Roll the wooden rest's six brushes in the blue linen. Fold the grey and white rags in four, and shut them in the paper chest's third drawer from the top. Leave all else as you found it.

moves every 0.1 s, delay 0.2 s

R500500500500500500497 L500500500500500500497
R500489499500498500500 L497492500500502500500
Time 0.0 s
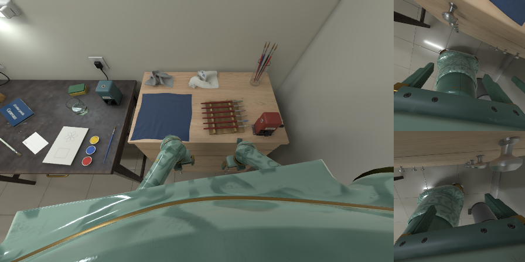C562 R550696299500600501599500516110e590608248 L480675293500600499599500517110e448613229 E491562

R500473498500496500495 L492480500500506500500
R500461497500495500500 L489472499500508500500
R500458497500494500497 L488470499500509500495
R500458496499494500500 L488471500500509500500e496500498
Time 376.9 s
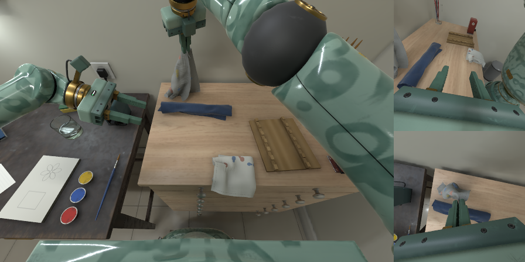C555 R491563376497595530591490539003e527524297 L464577317591542500500500400049e371558259 E500555

hold
hold
hold
hold
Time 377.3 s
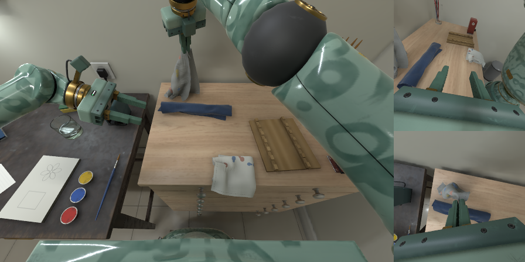C555 R491563377497595530592490539003e527524297 L464577317591542500500500400049e371558259 E500555

hold
hold
hold
hold
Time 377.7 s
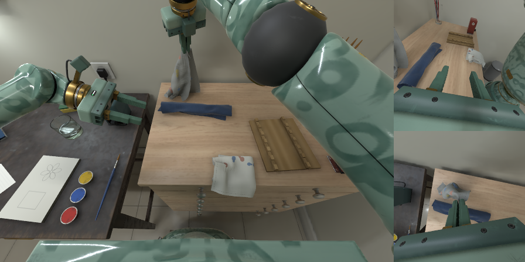C555 R491563377497595530592490539003e527524297 L464577317591542500500500400049e371558259 E500555

hold
hold
hold
R501489497502496498500
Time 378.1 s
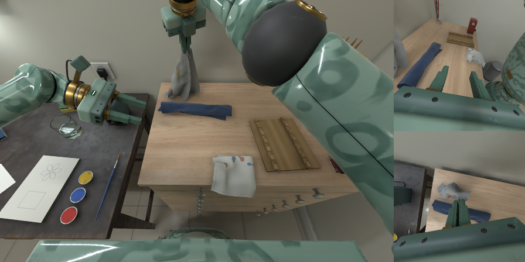C555 R491563377497595530592490539003e527524297 L464577317591542500500500400049e371558259 E500555

R503479494504492496500
R505475492505490495500
R504475492504490495500
R502475492504491496500
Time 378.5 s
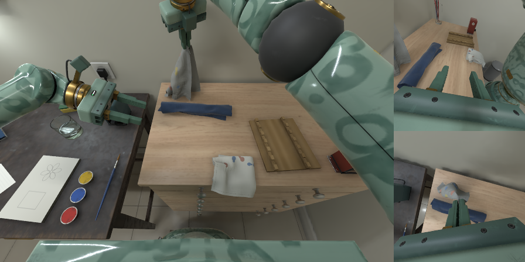C555 R492558375498594534588485545003e534525300 L464577317591542500500500400049e371558259 E500555

R502475492504491496500
R504476492505490495500
R504475492504490495500
R502475492502490495500
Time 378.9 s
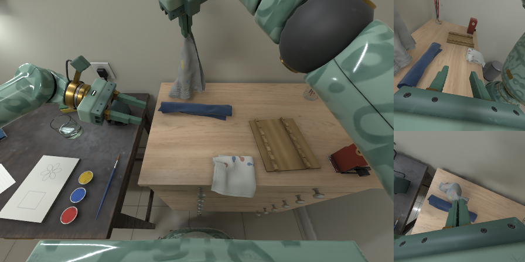C555 R493548372499592539580477555003e541522302 L464577317591542500500500400049e371558259 E500555

R502474491501490495500
R501475490500490496500
R502474491500491496500
R502474491500491495500
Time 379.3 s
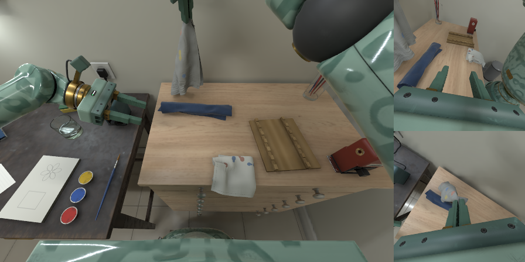C555 R494537369500590543569469566003e544518302 L464577317591542500500500400049e371558259 E500555

R501474490500490495500
R502474490500490495500
R502476490500490496500
R502482485499490496500
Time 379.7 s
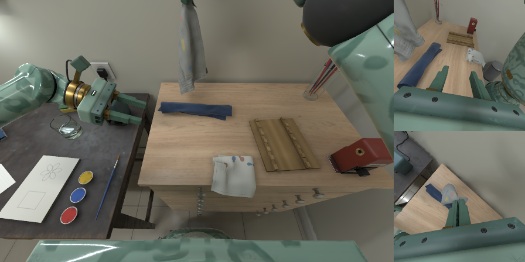C555 R495527365500591542557465575003e543512300 L464577317591542500500500400049e371558259 E500555

R502488481497490495500
R502491478496489495500
R502491477496489495500
R503492477496489496500
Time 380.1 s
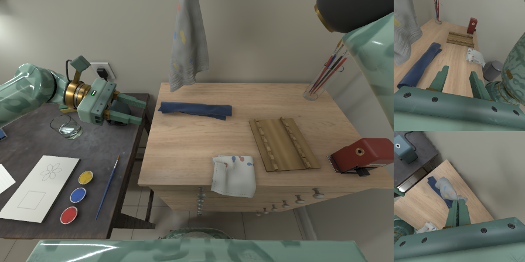C555 R495520359500592540543464583003e544508299 L464577317591542500500500400049e371558259 E500555

R502492477495489496500e510488496
R502495475494490496500e511486495
R501499471494491497500e515487496
R502501470494491498500e518487496
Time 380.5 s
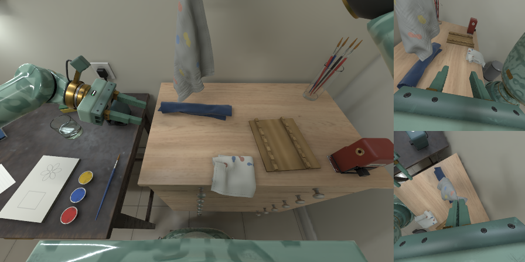C555 R496517349500594534527467591003e548505298 L464577317591542500500500400049e371558259 E500555

R503501469493491498500
R502501469493492498500
R501502469493492498500e513487493
R501501470494491498500e511487493
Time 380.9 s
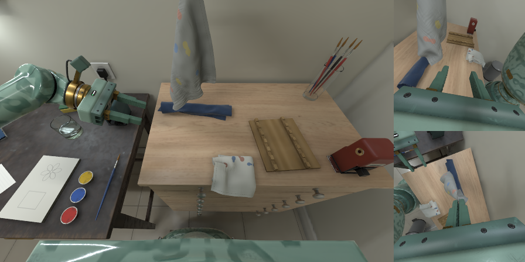C555 R497517337499596526513474596003e555499296 L464577317591542500500500400049e371558259 E500555

R502500471494492498500e508491495
R502500481496495498500
R500500493498498499500
hold
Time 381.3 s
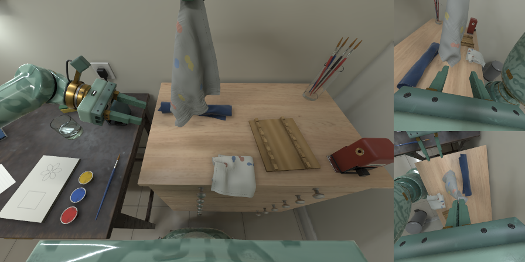C555 R497518325500598519502481598003e559495294 L464577317591542500500500400049e371558259 E500555

R500500500
hold
hold
hold
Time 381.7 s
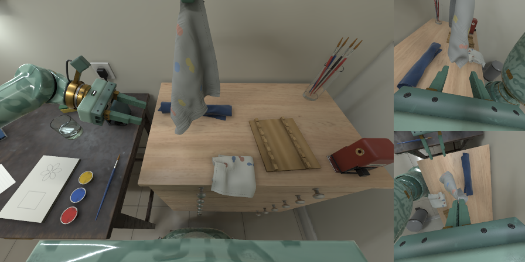C555 R497518324500598518501482598003e560494293 L464577317591542500500500400049e371558259 E500555

hold
hold
hold
hold
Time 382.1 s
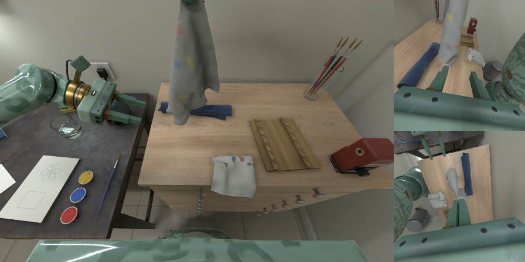C555 R497518324500598518501482598003e560494293 L464577317591542500500500400049e371558259 E500555

hold
hold
hold
hold
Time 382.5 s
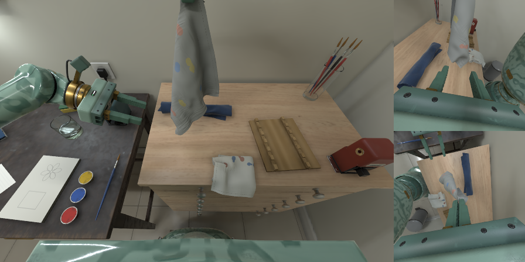C555 R497518324500598518501482598003e560494293 L464577317591542500500500400049e371558259 E500555

hold
hold
hold
hold
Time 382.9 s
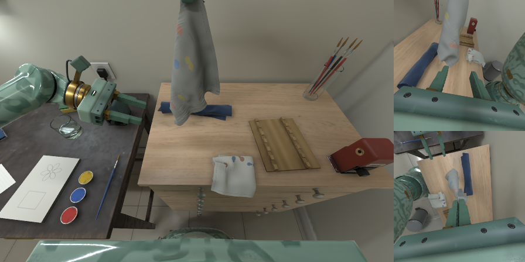C555 R497518324500598518501482598003e560494293 L464577317591542500500500400049e371558259 E500555

hold
hold
hold
hold
